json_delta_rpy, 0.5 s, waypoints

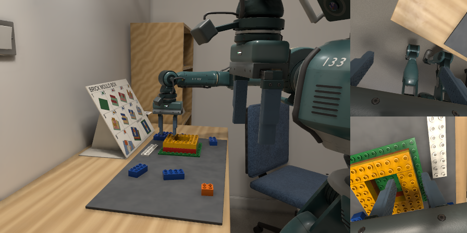R 439 -443 86, -1 0 -100, 96 -26 -1, 42. L 350 226 272, 0 0 -100, 0 -100 0, 110. Base. Camera 499 632 368, -8 -98 -20, -100 8 2

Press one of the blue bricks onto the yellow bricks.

{"right": {"position": {"x": 79.1, "y": 171.3, "z": -17.5}, "rotation": {"roll": -0.1, "pitch": -0.2, "yaw": -11.1}}, "left": {"position": {"x": 0.0, "y": 0.2, "z": -0.1}}, "base": {"forward": -0.1, "left": 0.0, "turn_left": 0.0}}
